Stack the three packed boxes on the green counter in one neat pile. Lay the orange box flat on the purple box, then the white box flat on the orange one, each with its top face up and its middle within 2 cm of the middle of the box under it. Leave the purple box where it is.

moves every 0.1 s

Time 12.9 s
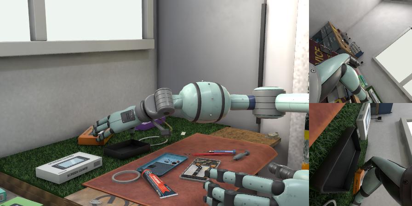C510 R470577528468557575408500461096t515488623i521602626m504606625r487607622e590549515 L532547367449501586586509551096t515512623i521394624m504394625r487393622e602591274

R500480500500502500500
R489474506499506500500t500498499e473498484
R477476511497510500500e458498473
R471481514496512500500
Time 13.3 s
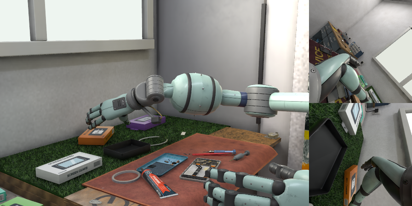C510 R465568531474559576405499468096t515485622i521606624m504608624r487609621e583547511 L533547367449501586586509551096t515512623i521394624m504394625r487393622e601591274

R471487514497512500500
R476491512498511500500
R483493508498508501500
R492496504499504501500
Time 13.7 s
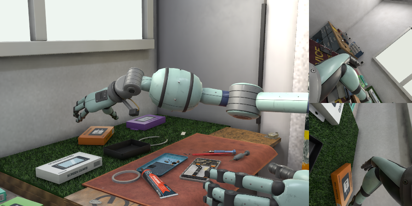C510 R454564536486563576401498483096t515486622i521607624m504608624r487609621e567544499 L532547367449501586586509551096t515512623i521394624m504394625r487393622e602591274

hold
hold
hold
R500509503500502500500
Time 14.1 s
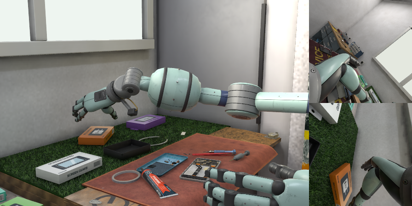C510 R453564536486563577401497484096t515486622i521607624m504608624r487609621e566544498 L532547367449501586586509551096t515512623i521394624m504394625r487393622e602591274

R498518506500504500500
R497526506500504500500
R498528505500504500500
R501526502
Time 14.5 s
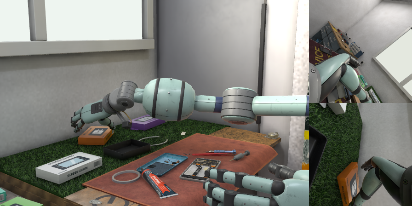C510 R451575539491563577400498491096t515485622i521607624m504608624r487609621e562546493 L532547367449501586586509551096t515512623i521394624m504394625r487393622e602591274

R503521500
R504516499
R504512499
R505507499
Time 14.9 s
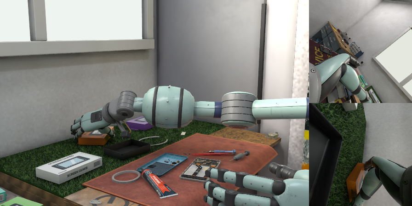C510 R451581539491563577401497490096t515485622i518609623m504608624r487609621e562549491 L533547366449501586586509551096t515512623i521394624m504394625r487393622e602591274

Ri503500500
R505504500
Rt500502501i503497501m500498501r500496501
Rt500505502m500495501r500493501
Rt500508502m500491501r500490501
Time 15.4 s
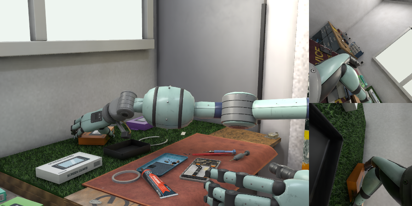C510 R451581539490563577401496490096t515487623i518607623m504607625r487606622e562549491 L533547366449501586586509551096t515512623i521394624m504394625r487393622e602591274

Rt500511502m500489500r500489500
Rt500509501m500489500r500489500
R506504500t500501500m500489500r500490500
Rt500515502i502491503m500499500r500502500
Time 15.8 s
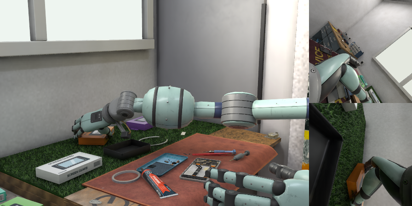C510 R451581539490563577401496491092t515494624i518607623m504595625r488594622e562549491 L533547366449501586586509551096t515512623i521394624m504394625r487393622e602591274

Rt501532502i502482505m500497500
R506503500t502546498i502474505m500494500
R506498500
R506492500t502544496i502473505m500491500r500498500
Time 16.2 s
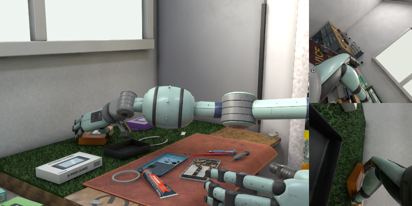C510 R451581539491563577400496491086t515497625i518605624m504592625r487597622e562549491 L533547366449501586586509551096t515512623i521394624m504394625r487393622e602591274

R506483499i502475505
R506478497
R504478496t503538492i502477501m500495499r500496500
R503482500t501530488i502477494m500485497r500493500
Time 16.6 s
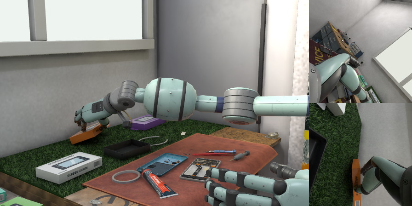C510 R452573539491563577400497491042t518527625i519585629m504584625r487595622e563547493 L533547366449501586586509551096t515512623i521394624m504394625r487393622e602591274

R503488500t499514494i502485495m500487498r500491500
Rt499505499i501488496m500487499r500490500
Rt497475508i501505501m500500502r500485500
Rt498472507i500509501m500506502r500490500
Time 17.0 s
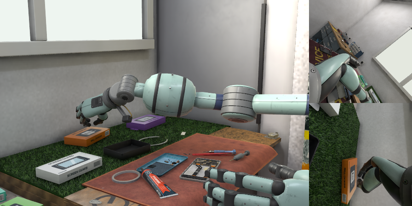C510 R452569539491563577400498490012t516540620i520567624m504569624r488582622e562545493 L532547367449501586586509551096t515512623i521394624m504394625r487393622e602591274

Rt499474504i501512501m500511501r500498500
Rt500483501i500512501m500511501r500507500
Rt500487500i500511500m500511500r500510500
Rt500489500i500510500m500510500r500510500
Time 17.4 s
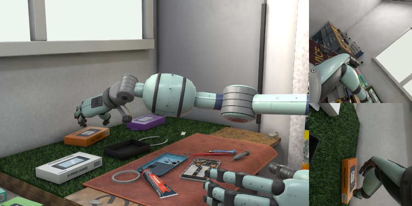C510 R452569539491563577400498490051t515514624i521580626m504580625r487581622e562545493 L532547367449501586586509551096t515512623i521394624m504394625r487393622e602591274

hold
Rt500496500
Rt499500500i500499500m500499500r500499500
R504499493501500498500t500498500i500502500m500502500r500502500
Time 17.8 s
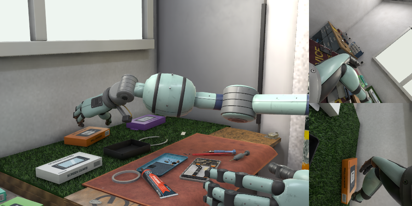C510 R452569539491563577400498490068t515505624i521588625m504588625r487589622e562545493 L532547367449501586586509551096t515512623i521394624m504394625r487393622e602591274

R505498483502499495500t500494500i500506500m500506500r500506500
R505496473504499493500t500491500i500510500m500510500r500510500
R506496467505499491500t500489500i500511500m500511500r500511500
R505499467505499490500t500489499i500508500m500511500r500511500
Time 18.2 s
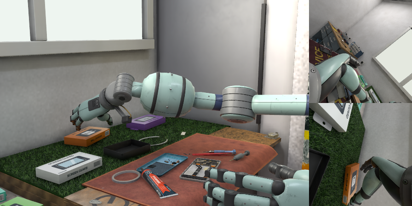C510 R453568528497559581401510489089t515495624i521599625m504599625r487599622e562545492 L532547367449501586586509551096t515512623i521394624m504394625r487393622e602591274

R505503471504499491500t500491498i500506499m500509500r500508500 L501499500
R505509481503499494500i500505499r500506499
R504516492t500497499
R503518499500500499500
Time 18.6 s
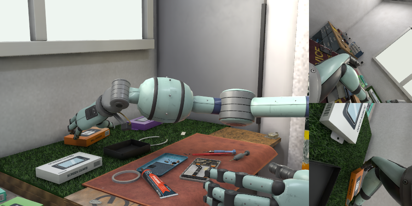C510 R454573521500556583402518488096t515488623i521606624m504606625r487607621e560547489 L532547366449501586586509551096t515512623i521394624m504394625r487393622e602591273

R503516500
R504509503
R507503509
R512499513
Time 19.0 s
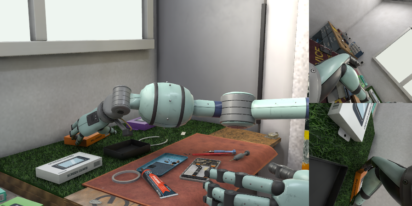C510 R455577523501556583402518489096t515487623i521606624m504606625r487607621e561549490 L532547366449501586586509551096t515512623i521394624m504394625r487393622e602591273

R515499511
R518499509
R520500507
R521500507
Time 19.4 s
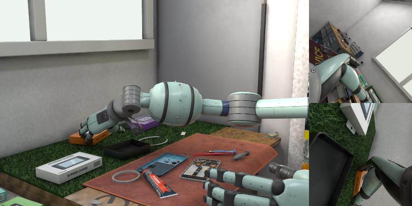C510 R462576527500556583402518488096t515487623i521606624m504606625r487607621e567550497 L532547366449501586586509551096t515512623i521394624m504394625r487393622e602591273

R521500507
R520499507
R520499508
R518499507e504499505
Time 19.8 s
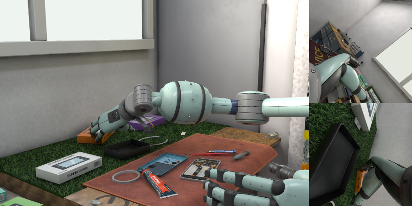C510 R470576530500556583402518488096t515487623i521606624m504606625r487607621e574551504 L532547366449501586586509551096t515512623i521394624m504394625r487393622e602591273

R515500506e503498503
R510499502
R505499498
R502495496
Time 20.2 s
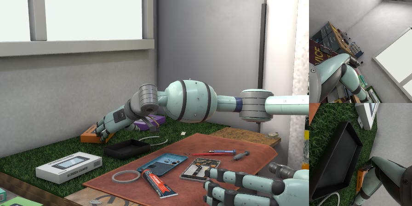C510 R473576531500556583402518488096t515487623i521606624m504606625r487607621e578549507 L532547367449501586586509551096t515512623i521394624m504394625r487393622e602591273

R501490494
R501490495
R501494497
hold
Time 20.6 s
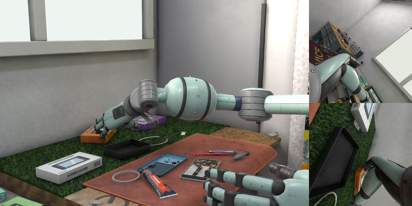C510 R473573529501556583402518488096t515487623i521606624m504606625r487607621e577549507 L532547366449501586586509551096t515512623i521394624m504394625r487393622e602591273

hold
hold
R502492500t500501501i500499500m500499500r500499500
R502484502499500501500t500498499i500502499m500502499r500502499
R495480508498499503500
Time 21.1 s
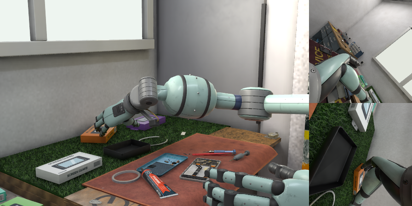C510 R473571529500557583402518488096t515487623i521605624m504606625r487607621e577548507 L532547366449501586586509551096t515512623i521394624m504394625r487393622e602591273

R488481516497499506500m500503499
R480487522496499508500
R477492526496498508500
R478495524497498508500
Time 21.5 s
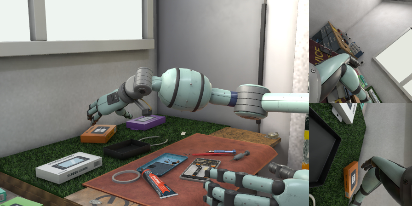C510 R465565538494560579401508486096t515485622i521608623m504609624r487609620e573546504 L532547366449501586586509551096t515512623i521394624m504394625r487393622e602591273

R481495521497498508500
R486496517497498506500
R490497513498499505500
R496498507
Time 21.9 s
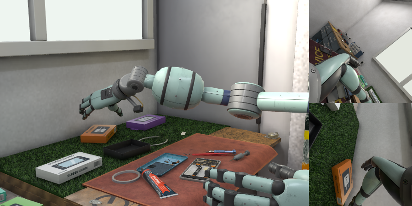C510 R457564546487563577401499484096t515486622i521608623m504609624r487609620e568544500 L532547366449501586586509551096t515512623i521394624m504394625r487393622e602591273

hold
R503499499500499501500
R503499499
hold
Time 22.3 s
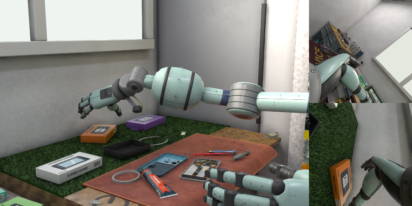C510 R456564546485563576401497483096t515486622i521608623m504609624r487609620e568544499 L532547367449501586586509551096t515512623i521394624m504394625r487393622e602591273

R502501500t500498499i500502499m500502499r500502499
R500509502499502500500t500495497i500506497m500505497r500505497
R498517504499504500500t500492496i500508495m500507495r500508496
R497524503499504500500
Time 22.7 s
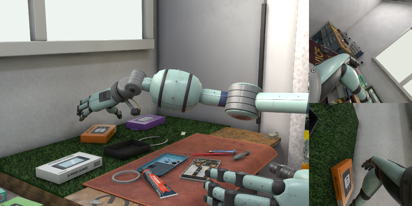C510 R455567547487564576401497486096t515481619i521612621m504613621r487614618e566545497 L532547366449501586586509551096t515512623i521394624m504394625r487393622e602591273

R499527503499503500500
R502526501499502500500r500501499
R504522499
R505516498
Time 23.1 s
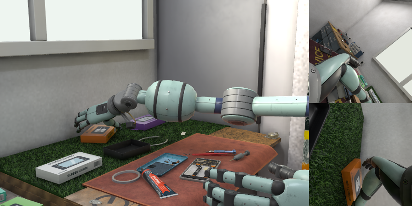C510 R454578549490565576401497489096t515478618i521616618m504616619r487617616e562547492 L532547366449501586586509551096t515512623i521394624m504394625r487393622e602591273

R505512498
hold
hold
R506499498
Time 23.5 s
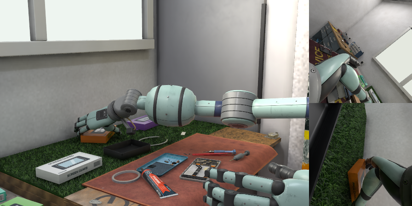C510 R453581549490564576401497489096t515478618i521616618m504616619r487617616e562549492 L532547366449501586586509551096t515512623i521394624m504394625r487393622e602591273

Rt500504502m500498502r500496502
Rt500508504m500494504r500493504
Rt500511505m500491506r500490506
Rt500510504m500489504r500489504
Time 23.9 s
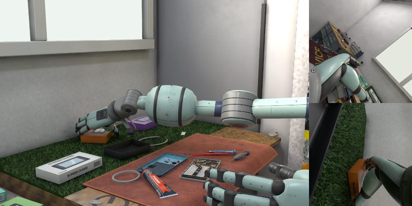C510 R454582549490564576401497489096t515484621i521616618m504611623r487611619e562549492 L532547366449501586586509551096t515512623i521394624m504394625r487393622e602591273

Rt500510503m500489502r500488502
Rt500507502m500489501r500489500
Rm500489500r500489500
Rm500489500r500494500
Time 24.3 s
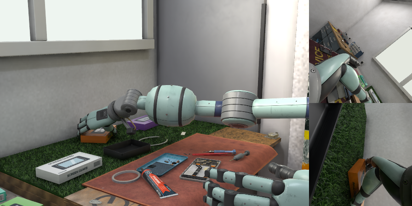C510 R454582549490564576401497489096t515494624i521616618m504597625r487596621e562549492 L532547366449501586586509551096t515512623i521394624m504394625r487393622e602591273

Rt500502500m500495500r500494500
Rt500503500m500499500r500496500
Rt501516502i500493503m500497500r500506500
Rt501532501i499485505m500491500
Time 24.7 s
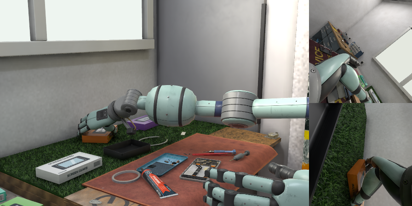C510 R454582549490564576401497489093t515496624i521615619m504594625r487592621e562549492 L532547366449501586586509551096t515512623i521394624m504394625r487393622e602591273

Rt502543498i499479506m500486499
Rm500483499r500503500
R506497497m500481498r500501500
R509493495t502539497i501489503
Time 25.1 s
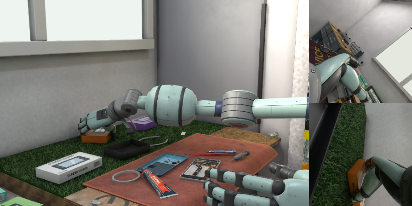C510 R454581548490565576401498489083t515502625i520605622m504595625r487599621e563549492 L532547366449501586586509551096t515512623i521394624m504394625r487393622e602591273

R511486493
R511478493t501538496i501491502
R509474494
R508475496
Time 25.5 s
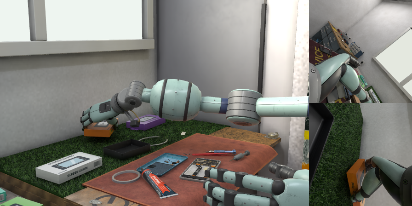C510 R457574546490564576401497489083t515502626i520604622m504595625r487599621e567548498 L532547366449501586586509551096t515512623i521394624m504394625r487393622e602591273

R506482497
R505490498
R503497498
hold
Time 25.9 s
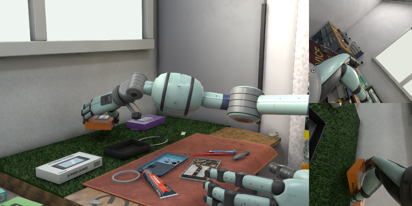C510 R458569545490564576401497489082t515502626i520604622m504595625r487599621e568547499 L532547366449501586586509551096t515512623i521394624m504394625r487393622e602591273

hold
hold
R509498508500503500500t500537497m501480499
R515498518500505500500
R522498528500508501500e498496500
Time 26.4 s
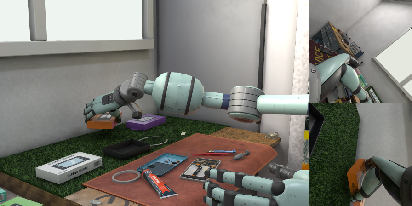C510 R460569549493564576400498493082t515502626i521604622m505595625r487599621e569547500 L532547366449501586586509551096t515512623i521394624m504394625r487393622e602591273

R526498532500510501500e501496501
R530497536501511500500e501497501
R532497537500511500500e500497501
R533497538500512500500e499495500
